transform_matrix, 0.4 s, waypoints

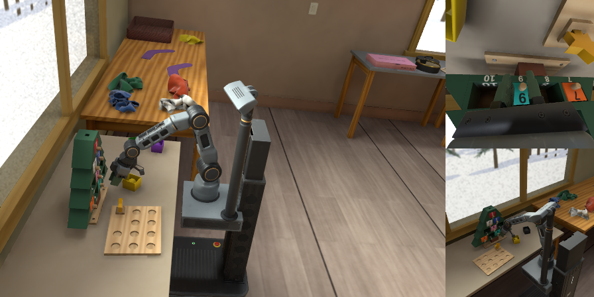R 515 143 111, 41 16 -90, -37 93 0, 26. Base. Camera 221 1678 1261, -11 -85 -51, -99 5 13
matrix: -0.836 -0.367 0.407 0.515 -0.331 0.930 0.159 0.143 -0.437 -0.002 -0.900 0.111; gripper: 0.026
base: 0.000 0.000 0.000

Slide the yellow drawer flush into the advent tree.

matrix: -0.630 -0.732 0.260 0.506 -0.679 0.682 0.272 0.119 -0.376 -0.005 -0.926 0.111
